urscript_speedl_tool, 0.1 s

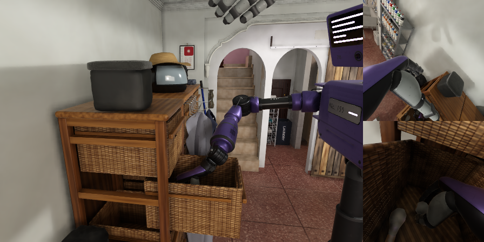R 2 756 1041, -14 95 -29, -94 -3 34, 51, tips 26 43 218, 41 119 219, 11 120 219, -18 75 98, -39 73 89. L 161 -191 677, -46 48 74, 64 -39 65, 168, tips 26 19 216, 37 -182 218, 7 -183 219, -22 -184 213, -49 -181 180. Camera 802, 0 25 97, 100 1 0

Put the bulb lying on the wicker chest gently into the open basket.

speedl(in_tool([-0.012, 0.000, 0.027, 0.00, 0.00, 0.00]), a=5) # right
rq_move(200) # right
set_thumb([0.000, 0.000, 0.000]) # right
set_index([0.000, 0.000, 0.000]) # right
set_middle([0.000, 0.000, 0.000]) # right
set_ring([0.000, 0.000, 0.000]) # right
set_little([0.000, 0.000, 0.000]) # right
speedl(in_tool([0.000, 0.000, 0.000, 0.00, 0.00, 0.00]), a=5) # left
rq_move(0) # left
set_thumb([0.000, 0.000, 0.000]) # left
set_index([0.000, 0.000, 0.000]) # left
set_middle([0.000, 0.000, 0.000]) # left
set_ring([0.000, 0.000, 0.000]) # left
set_little([0.000, 0.000, 0.000]) # left
